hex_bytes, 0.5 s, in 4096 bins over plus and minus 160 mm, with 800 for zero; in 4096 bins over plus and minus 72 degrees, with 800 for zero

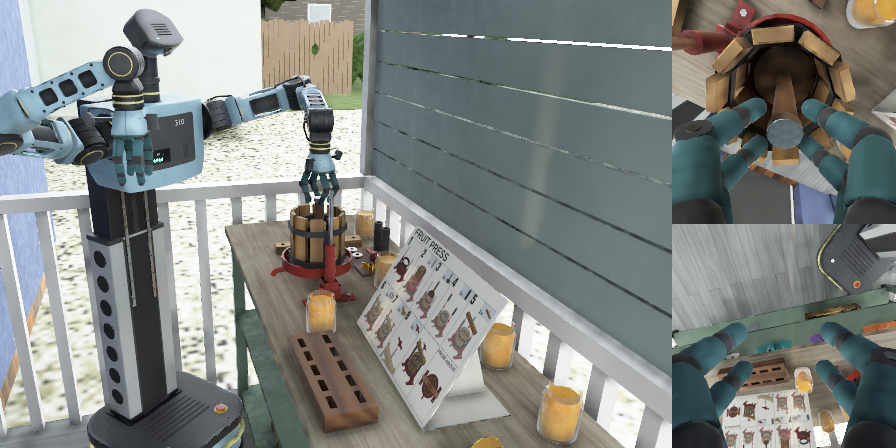R -407 308 1133, 0 100 0, -11 0 99, 57, tips 19 -37 131, 19 37 132, -19 36 131, -19 -36 131. L -37 478 1536, 0 100 0, 75 0 -66, 27, tips 18 22 131, 19 -22 131, -19 -22 131, -19 22 131. Base. Camera 742, 1 34 94, 100 -2 0

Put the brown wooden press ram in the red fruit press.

8008008008008008007DC8008008008008008008008008008008008007FC80582D800800800CBE8037F78058008007F98008158038007F4803800800800
